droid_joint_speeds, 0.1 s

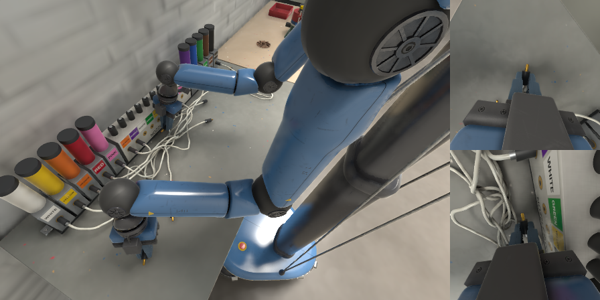R joints -28 23 73 5 -86 -61, 546 49 899, 11 16 -98, 99 -3 11, 14. L joints 34 -6 109 -14 -103 86, 314 440 897, -13 20 -97, 83 56 0, 14. Torso joints 775. Base. Camera 99 460 1507, 25 -55 -80, -88 -47 5

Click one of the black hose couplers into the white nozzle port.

[0.10, -0.02, 0.31, -0.06, -0.36, 1.31, 0.92, -0.38, 0.15, 0.27, 0.06, -0.24, -0.77, 1.00, 0.000, 0.000, 0.000, 0.00]
